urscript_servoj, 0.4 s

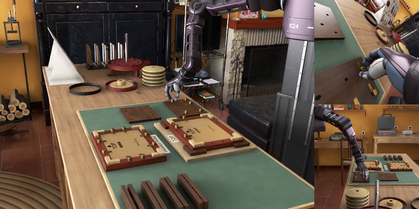R joints 57 75 -118 98 29 -63 150, 287 -485 43, 0 0 -100, 6 -100 0, 22, tips 13 22 105, 20 56 106, 6 57 106, -8 34 56, -18 33 50. Torso joints 852. Base. Camera 1423 482 568, -68 -64 -35, -69 72 2
servoj([1.0001, 1.3134, -2.0618, 1.7153, 0.5131, -1.0952, 2.6102])
rq_move(184)
set_thumb([0.013, 0.022, 0.105])
set_index([0.020, 0.056, 0.106])
set_middle([0.006, 0.057, 0.106])
set_ring([-0.008, 0.034, 0.056])
set_little([-0.018, 0.033, 0.050])
set_torso([0.852])
set_base([0.000, 0.000, 0.0000])

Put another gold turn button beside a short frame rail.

servoj([0.9802, 1.2917, -2.0627, 1.6896, 0.5069, -1.0817, 2.6283])
rq_move(183)
set_thumb([0.013, 0.021, 0.105])
set_base([0.000, 0.000, 0.0001])
